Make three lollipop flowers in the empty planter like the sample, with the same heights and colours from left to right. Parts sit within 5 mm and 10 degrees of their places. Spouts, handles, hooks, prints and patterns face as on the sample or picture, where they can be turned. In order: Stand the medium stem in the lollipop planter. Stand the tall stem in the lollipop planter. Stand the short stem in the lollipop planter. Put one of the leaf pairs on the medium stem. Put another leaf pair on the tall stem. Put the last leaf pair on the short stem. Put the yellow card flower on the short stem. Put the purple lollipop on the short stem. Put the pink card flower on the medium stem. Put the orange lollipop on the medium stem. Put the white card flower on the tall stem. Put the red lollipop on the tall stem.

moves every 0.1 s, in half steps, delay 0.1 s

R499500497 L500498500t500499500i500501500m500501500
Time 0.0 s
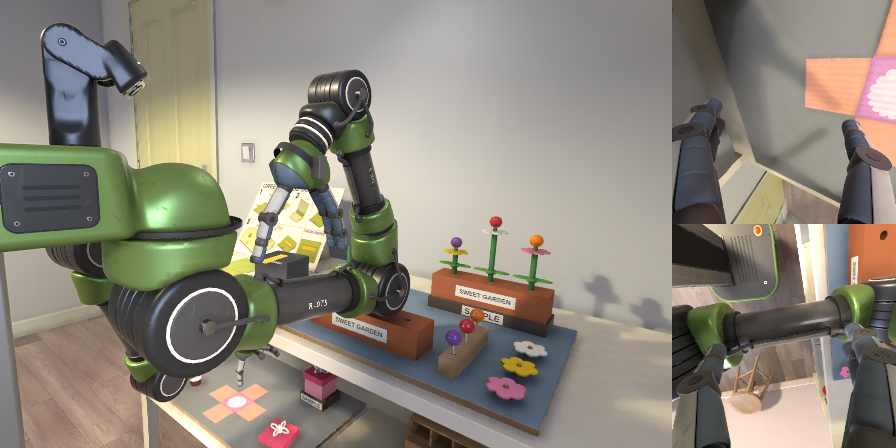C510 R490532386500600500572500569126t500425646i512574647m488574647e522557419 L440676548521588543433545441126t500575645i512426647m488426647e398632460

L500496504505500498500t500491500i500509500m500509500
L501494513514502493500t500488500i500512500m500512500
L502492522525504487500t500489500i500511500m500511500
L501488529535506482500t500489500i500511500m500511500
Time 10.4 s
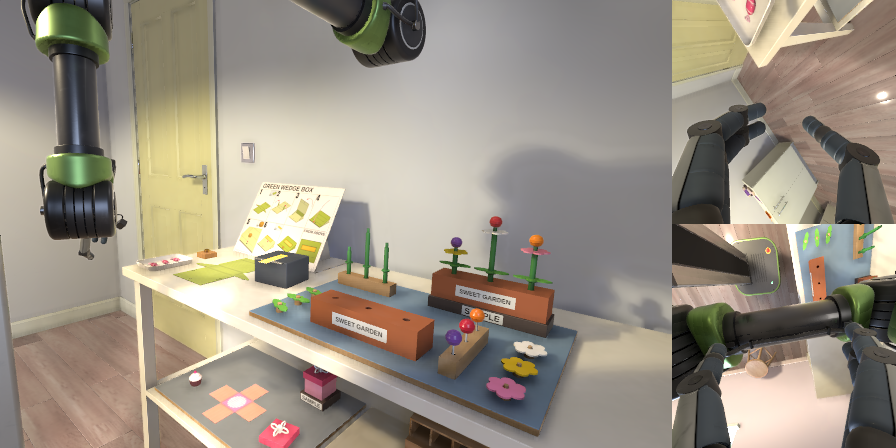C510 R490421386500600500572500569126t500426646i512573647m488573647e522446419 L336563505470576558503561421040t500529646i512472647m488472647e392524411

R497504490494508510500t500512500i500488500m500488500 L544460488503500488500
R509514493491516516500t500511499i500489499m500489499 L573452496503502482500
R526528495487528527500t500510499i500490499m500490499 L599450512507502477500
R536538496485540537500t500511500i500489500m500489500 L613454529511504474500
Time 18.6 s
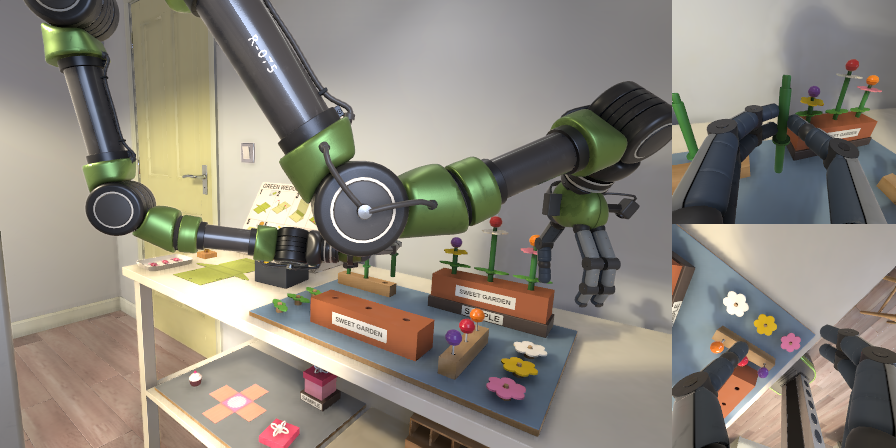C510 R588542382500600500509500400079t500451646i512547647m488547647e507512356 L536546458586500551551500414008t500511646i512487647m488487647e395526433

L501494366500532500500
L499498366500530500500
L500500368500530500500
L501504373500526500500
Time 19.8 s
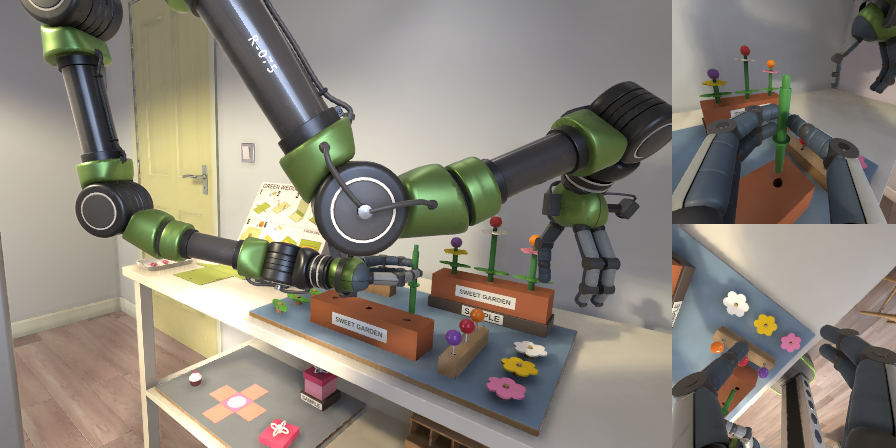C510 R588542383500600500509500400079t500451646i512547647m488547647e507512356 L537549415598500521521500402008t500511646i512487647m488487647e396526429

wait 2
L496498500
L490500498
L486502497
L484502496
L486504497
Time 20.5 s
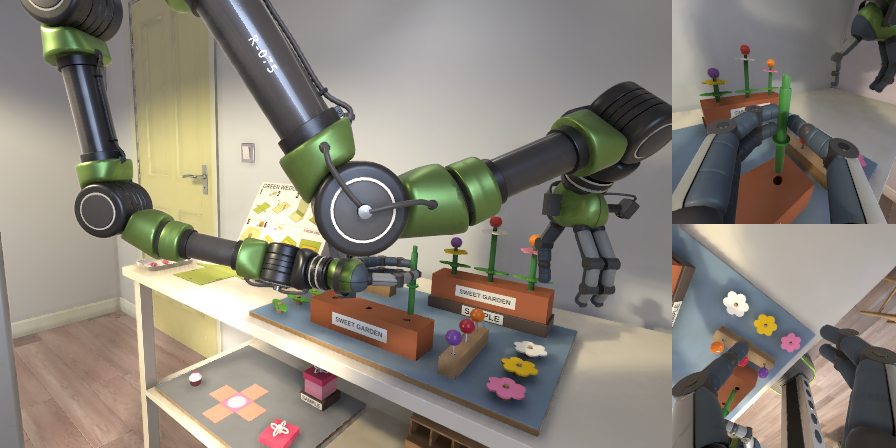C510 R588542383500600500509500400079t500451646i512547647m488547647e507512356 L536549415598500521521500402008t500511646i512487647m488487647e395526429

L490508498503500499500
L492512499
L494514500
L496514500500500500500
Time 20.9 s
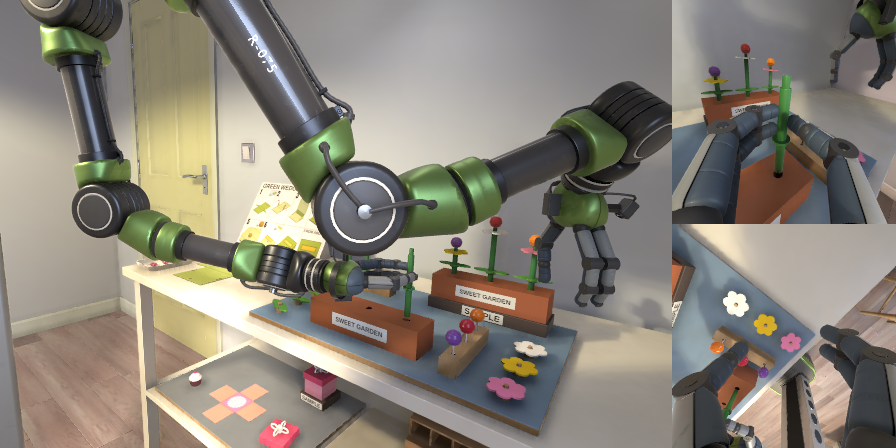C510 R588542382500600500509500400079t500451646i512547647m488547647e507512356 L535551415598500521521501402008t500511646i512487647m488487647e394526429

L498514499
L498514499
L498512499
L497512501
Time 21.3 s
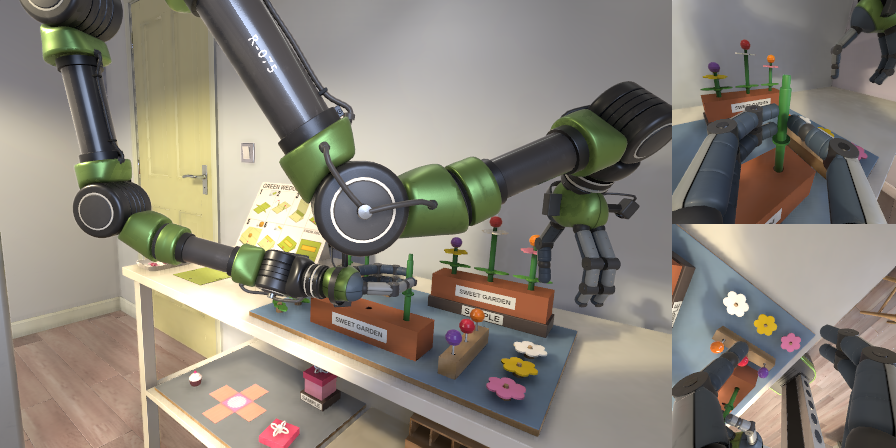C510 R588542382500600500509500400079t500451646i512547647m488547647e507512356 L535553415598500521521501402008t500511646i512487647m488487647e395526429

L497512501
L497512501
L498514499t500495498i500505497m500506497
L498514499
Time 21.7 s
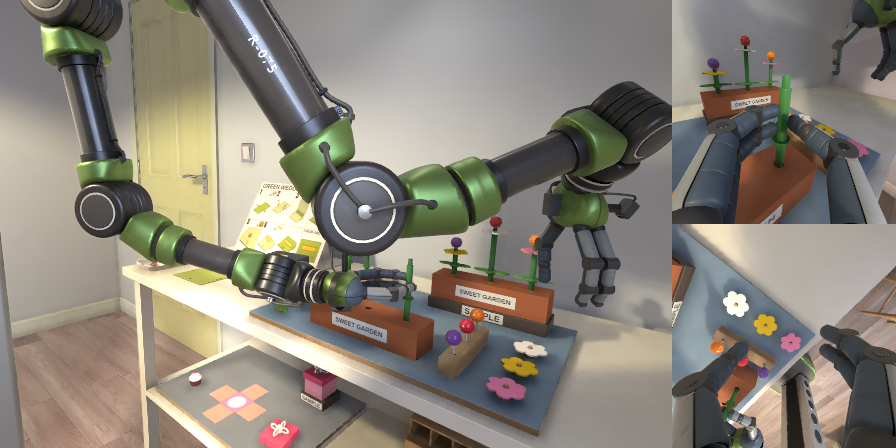C510 R588542383500600500509500400079t500451646i512547647m488547647e507512356 L535556415598500521521501402008t500511646i512487647m488487647e396526429

L498514499
L498514499
L496514500
L496512500
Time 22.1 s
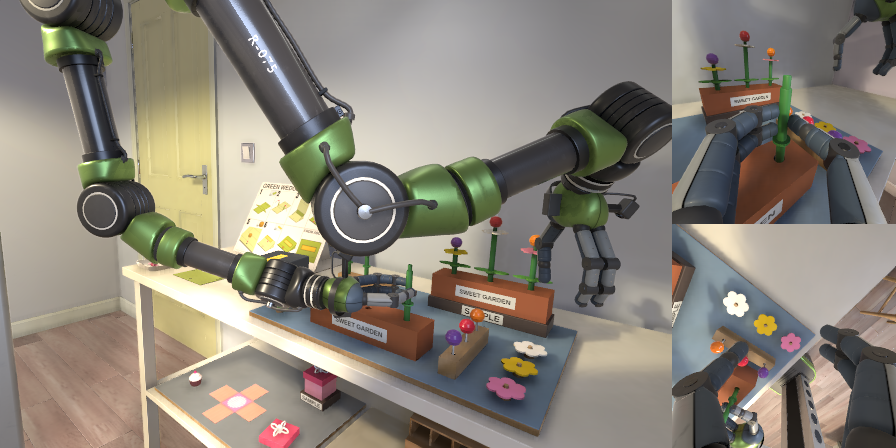C510 R588542382500600500509500400079t500451646i512547647m488547647e507512356 L535559415598500521521501402008t500512646i512487646m488487646e397525429

L496510500
L498506499
hold
hold
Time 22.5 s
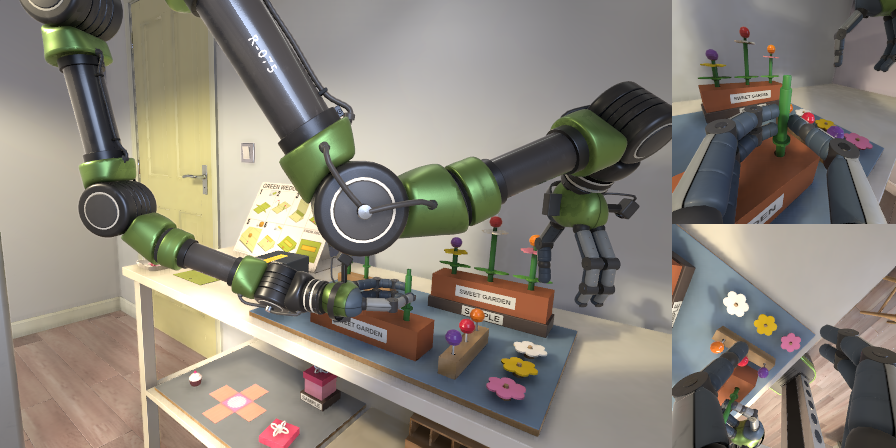C510 R588542383500600500509500400079t500451646i512547647m488547647e507512356 L535560415598500521521501402008t500512646i512487646m488487646e398525429

hold
Li500504499m500504498
Lt500497499i500502499m500502499
Lt500501500i500499500m500500501
L496500500t500502500i500498500m500499500
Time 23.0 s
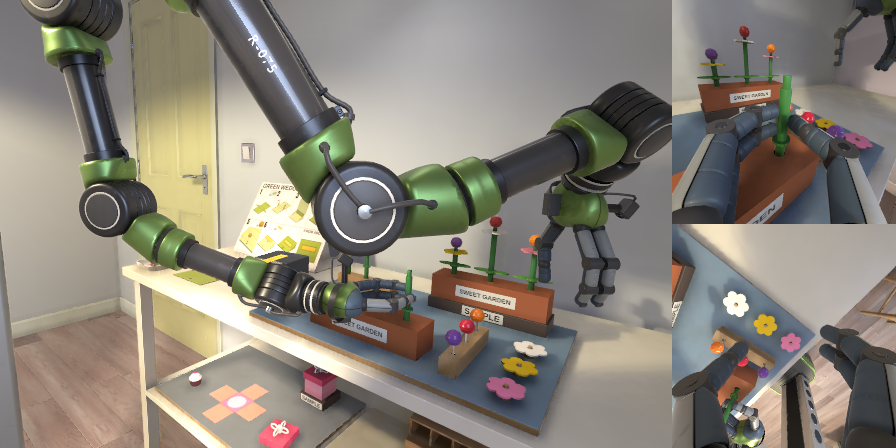C510 R588542383500600500509500400079t500451646i512547647m488547647e507512356 L535561414598500521521501402008t500512646i512487646m488487646e398525429

L492500499t500503500i500497500m500498500
L482500497t500504500i500496500m500496500
L470498494t500510500i500492500m500491500
L456498491t500515499i500486500m500486499
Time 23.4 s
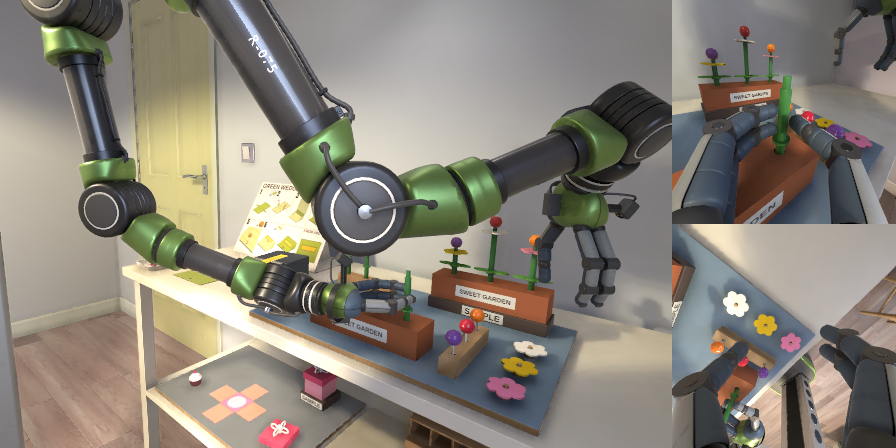C510 R588542382500600500509500400079t500451646i512547647m488547647e507512356 L534561414598500521521501402016t500516646i512483646m488483647e396526429

L445496492i500490500m500490499
L443492507500496500500m500494500
L448484533501492498500
L456478571501484498500
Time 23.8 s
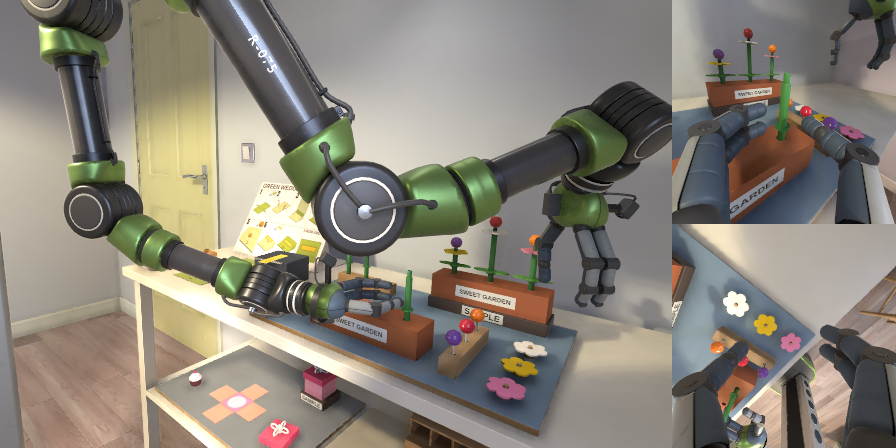C510 R588542382500600500509500400079t500451646i512547647m488547647e507512356 L525560414597500522522501403040t500529645i512472646m488472646e387527430

L462474603499478497500
L469478628498472499500
L473482638498468499500
L478488642500466500500
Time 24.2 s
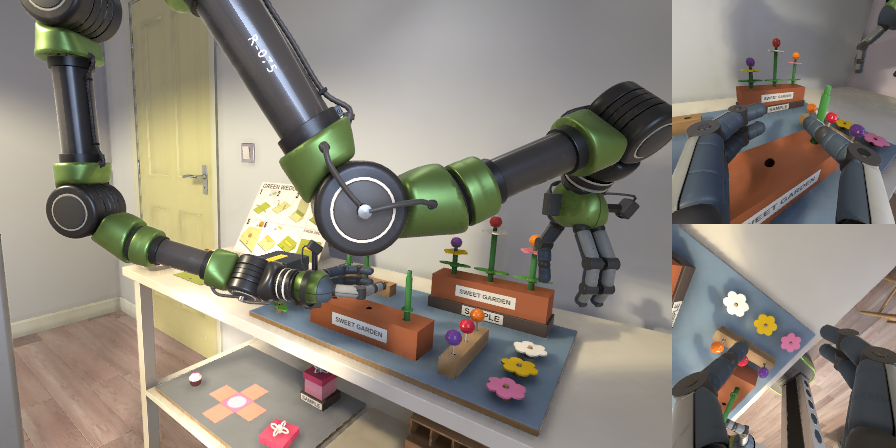C510 R588542383500600500509500400079t500451646i512547647m488547647e507512356 L520557431594500534534501406041t500530645i512472646m488472647e379527431

L483496642500464500500
L484502643500464500500
L488510644500464500500
L489518643500464500500
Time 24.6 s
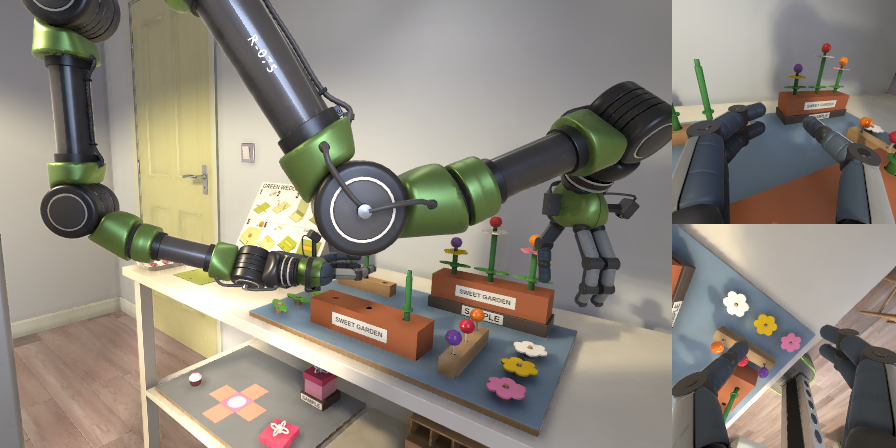C510 R588542382500600500509500400079t500451646i512547647m488547647e507512356 L517556455586500552552501414041t500530645i512472646m488472647e380527431

L492524641501466498500
L496528637499468497500
L499530627498472499500
L504526601500480500500
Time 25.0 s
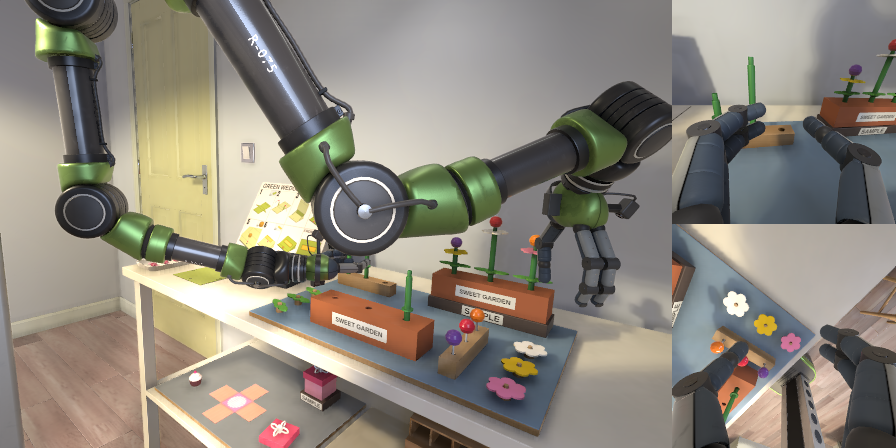C510 R588542383500600500509500400079t500451646i512547647m488547647e507512356 L516561478575500567567500425041t500530645i512472646m488472647e387526433

L508518570500486500500
L506510539
L501502518
hold
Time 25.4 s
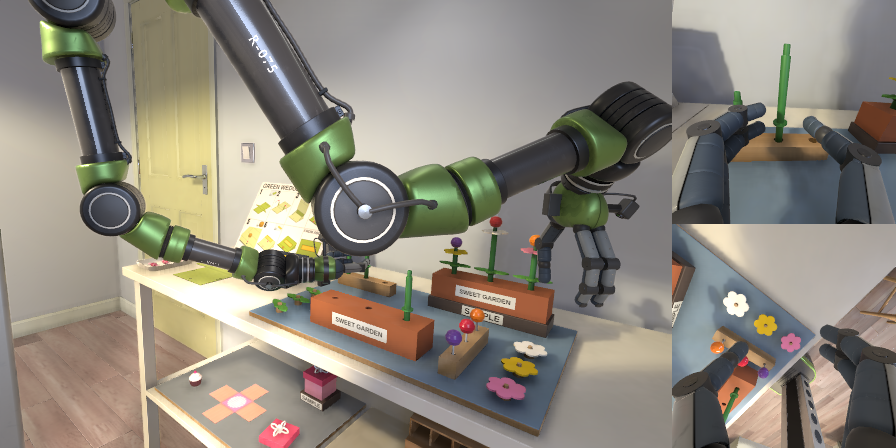C510 R588542383500600500509500400079t500451646i512547647m488547647e507512356 L517564490569500572572500431041t500530645i512472646m488472647e393526435

hold
hold
L507500509t500496500i500504500m500504500
L518500520i500505500m500505500
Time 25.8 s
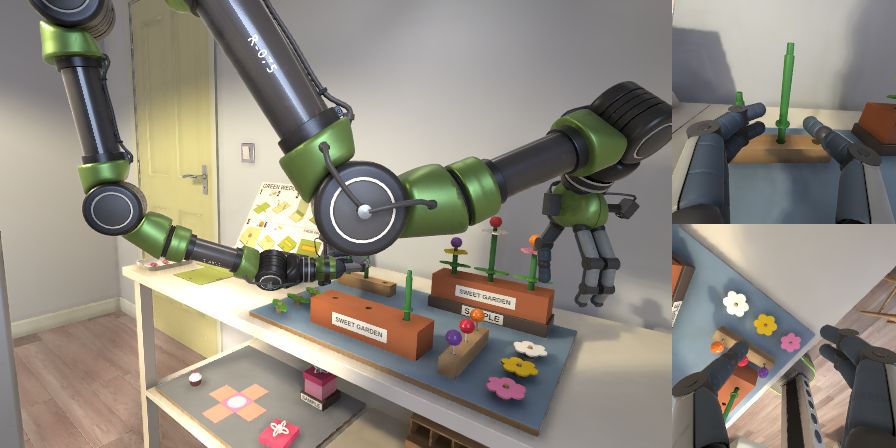C510 R588542382500600500509500400079t500451646i512547647m488547647e507512356 L517564491569500572572500431041t500530645i512472646m488472647e393526435

L527498528t500496500m500505500
L530498532t500496500i500505500m500505500
L525498528t500496500i500505500m500505500
L517498522t500496500m500505500
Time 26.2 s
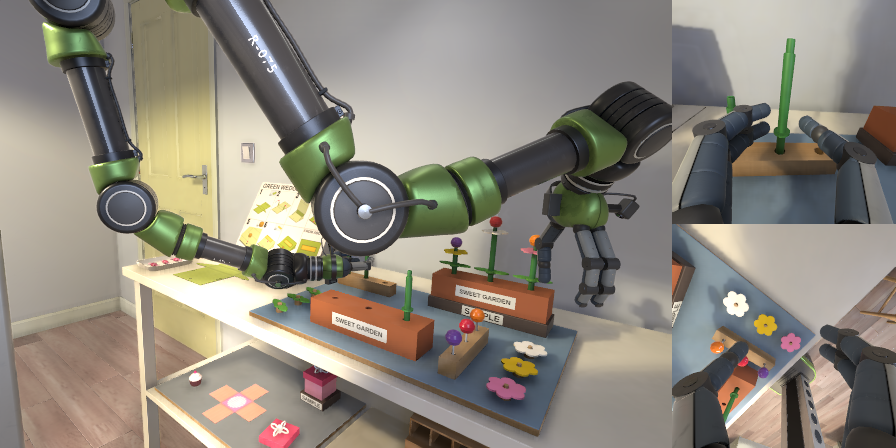C510 R588542383500600500509500400079t500451646i512547647m488547647e507512356 L522564496569500572572500431028t500524645i512479646m488479647e400525438

Lt500496500i500505500m500505500
Lt500496500i500505500m500505500
Lt500496500m500505500
Lt500496500i500505500m500505500
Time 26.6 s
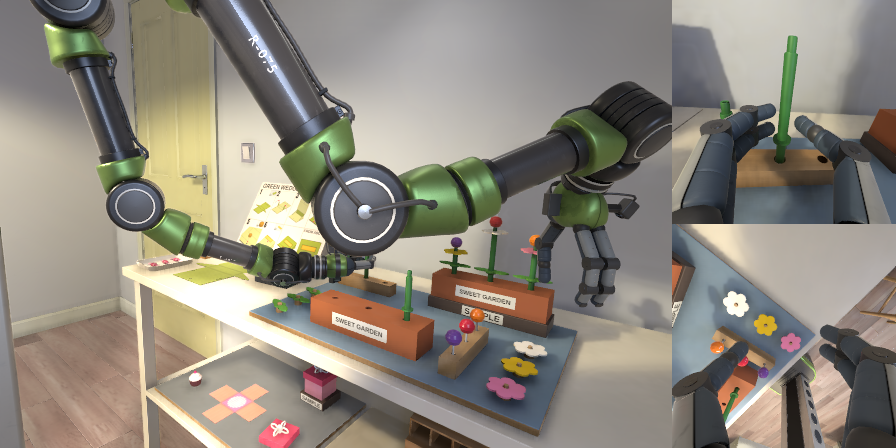C510 R588542383500600500509500400079t500451646i512547647m488547647e507512356 L523564497569500572572500431019t500520645i512483646m488484647e401524439

Lt500496500i500505500m500505500
Lt500496500i500505500m500505500
Lt500496500i500505500m500505500
Lt500501500i500505500m500501500
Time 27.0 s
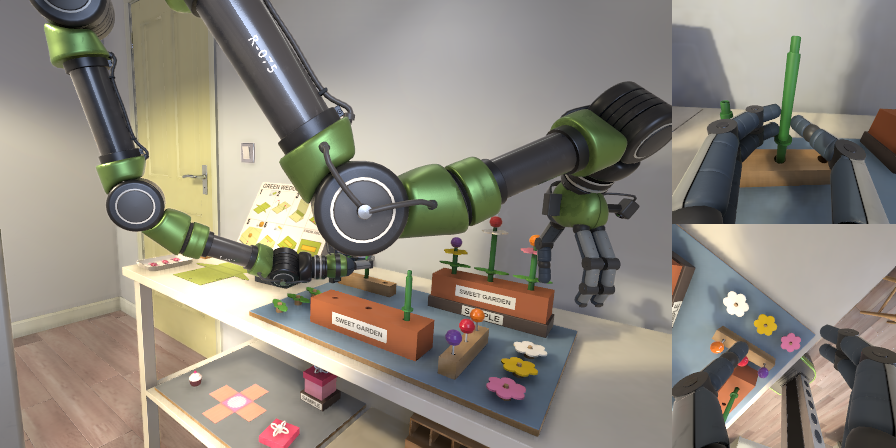C510 R588542383500600500509500400079t500451646i512547647m488547647e507512356 L523564497569500572572500431010t500515645i512489647m488489647e401524439

Lt500499500i500501500m500502499
L498498499t500495498i500502498m500504498
L498492499i500501499
L498486499i500502499
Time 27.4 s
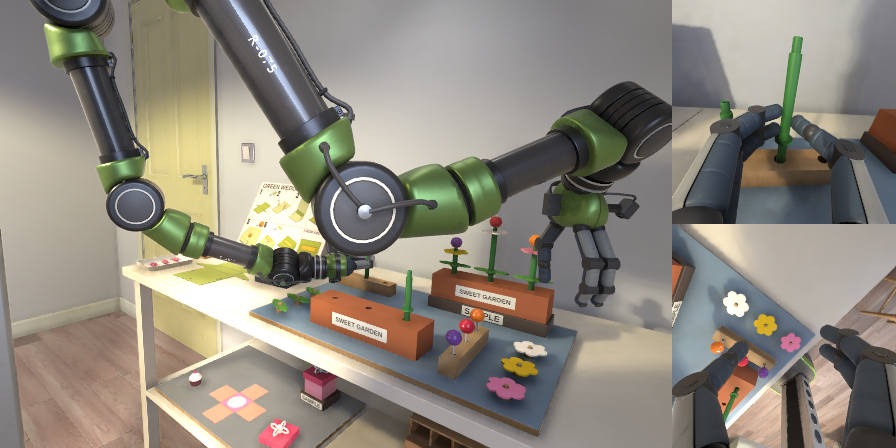C510 R588542383500600500509500400079t500451646i512547647m488547647e507512356 L524564497569500572572500431009t500515645i512490646m488490647e401524439

L497472501i500503499m500504499
L497460501
L497446501
L497440497
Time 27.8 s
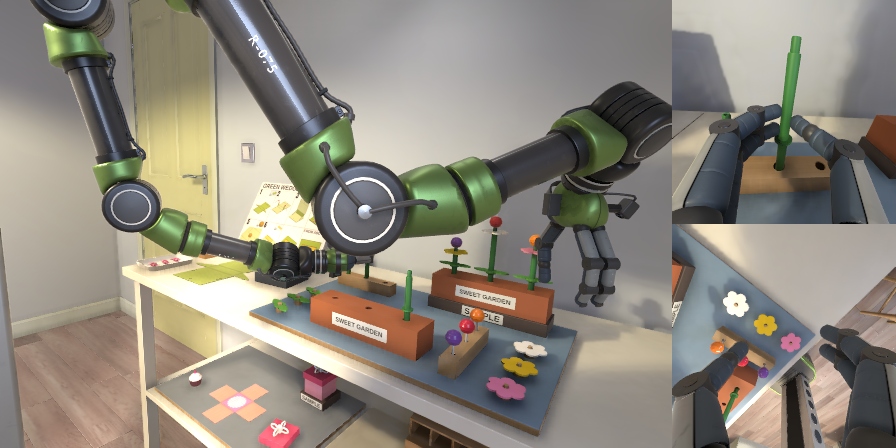C510 R588542383500600500509500400079t500451646i512547647m488547647e507512356 L524560497569500572572500431008t500515645i512489646m488489647e399525438

L496442479500504500500
L494448452500510500500
L491456416500518500500
L488466387500524500500
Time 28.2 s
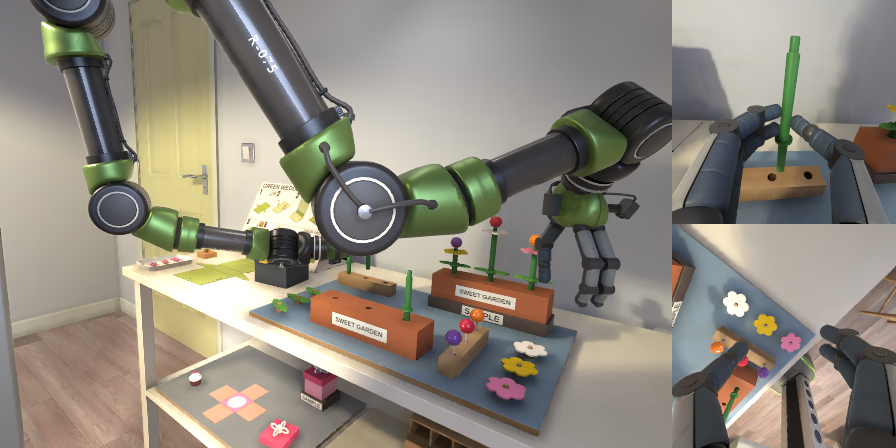C510 R588542383500600500509500400079t500451646i512547647m488547647e507512356 L523551492571500570570500429008t500515645i512489646m488490647e395526436

L488474367501530498500
L487482358501532498500
L488486355501534498500
L488490355500536500500
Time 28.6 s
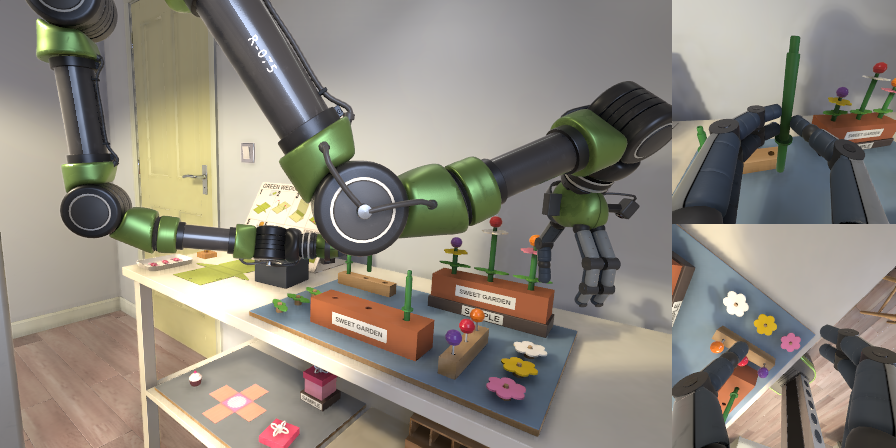C510 R588542382500600500509500400079t500451646i512547647m488547647e507512356 L522546467583500556556500417008t500515645i512489646m488490647e384527431

L488494355500536500500
L488498355500536500500
L489504359500532500500
L489508368500530500500
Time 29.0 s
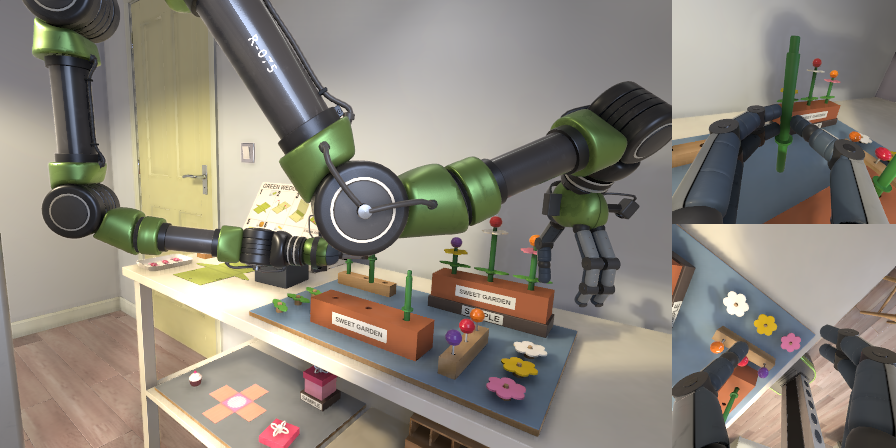C510 R588542383500600500509499400079t500451646i512547647m488547647e507512356 L521546446591500540540500409008t500515645i512489646m488490647e379527431

L492516399500522500500
L493518432501516498500
L496516464
hold
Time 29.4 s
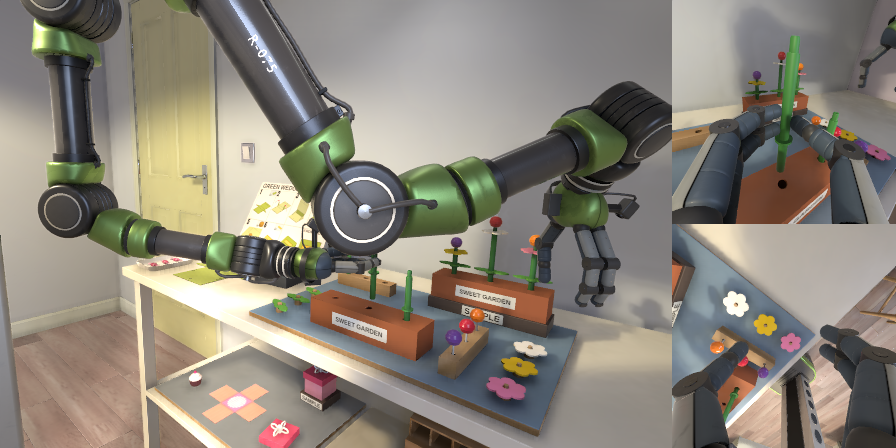C510 R588542382500600500509500400079t500451646i512547647m488547647e507512356 L520549429596500529529500404008t500515645i512489646m488490647e378527431

hold
hold
hold
L496500500499500502500
L491502501
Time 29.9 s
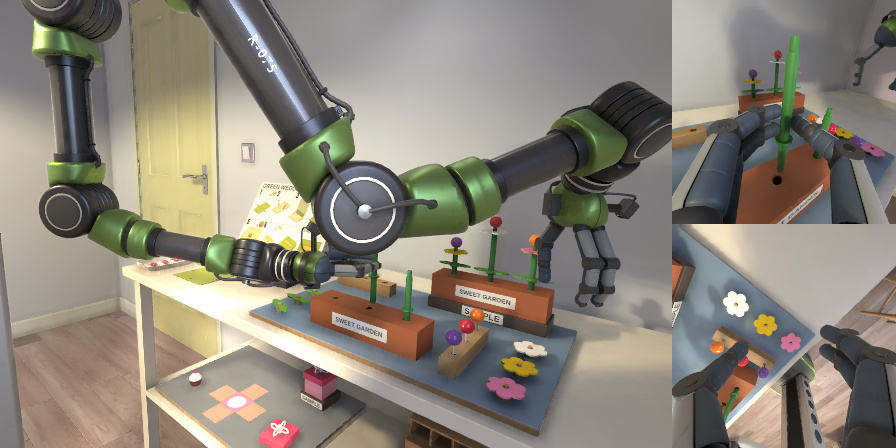C510 R588542382500600500509500400079t500451646i512547647m488547647e507512356 L520549428596500528528500404008t500515645i512489646m488490647e378527431

L487504501
L487506501
L488510502
L493512501
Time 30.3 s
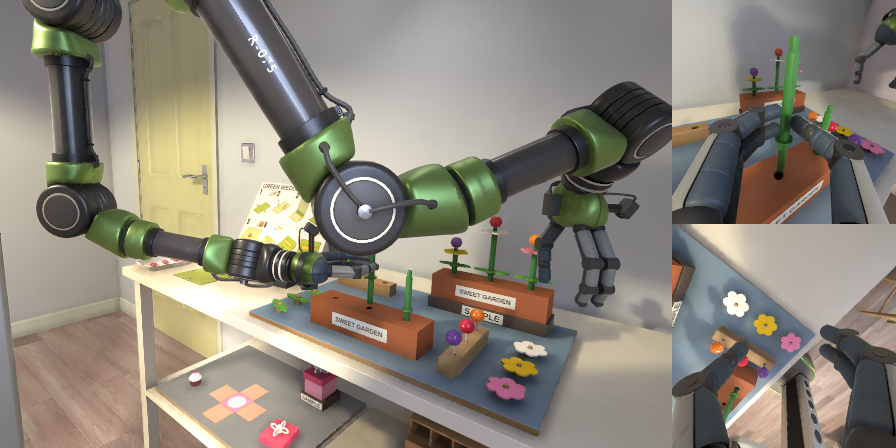C510 R588542382500600500509500400079t500451646i512547647m488547647e507512356 L518550428596501528528500404008t500515645i512489646m488490647e377527431

L496514500
L497514501
L498512499
L497514501
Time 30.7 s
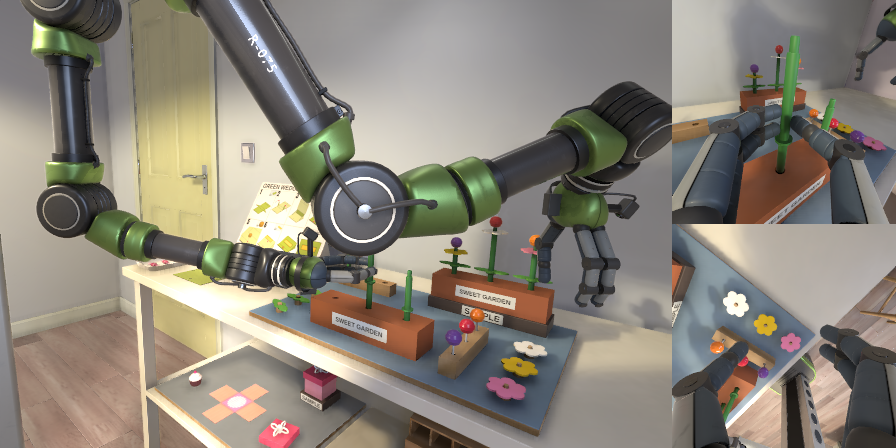C510 R588542382500600500509500400079t500451646i512547647m488547647e507512356 L518553428596501528528500404008t500515645i512489646m488490647e377527431

L496514500
L496514500
L498512499
L498512499
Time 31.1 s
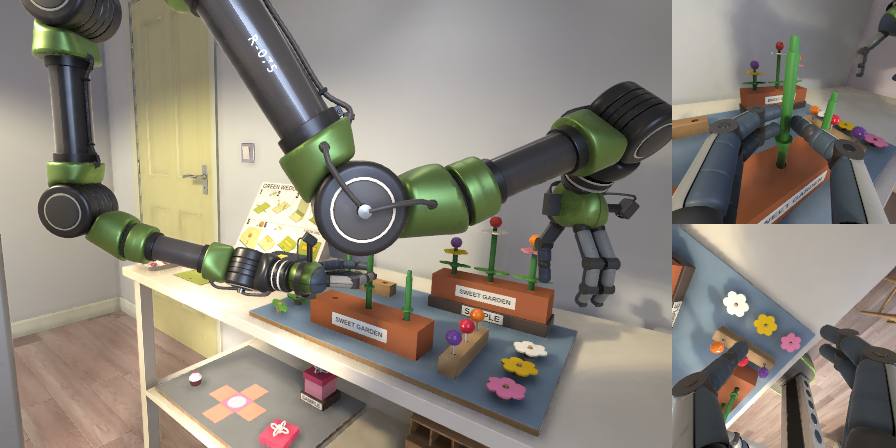C510 R588542382500600500509500400079t500451646i512547647m488547647e507512356 L518555429596501528528500404008t500515645i512489646m488490647e378527431

L498512499
L498514499
L497514501
L497514501
